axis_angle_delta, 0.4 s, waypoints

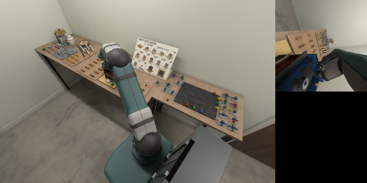R 772 -272 176, 22 -55 -81, 96 27 7, 0, tips 15 39 124, 24 53 125, 6 53 125. Base. Head -45 50. Camera -6 119 732, 45 -45 -77, -71 -71 0

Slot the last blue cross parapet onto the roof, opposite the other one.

position: 0.0 0.0 -0.3; rotation: -0.62 0.75 -0.21 0.1; thumb: 0.2 1.8 -0.7; index: -0.3 -0.9 -0.4; middle: -0.1 -0.9 -0.5
base: 0.0 0.0 0.0
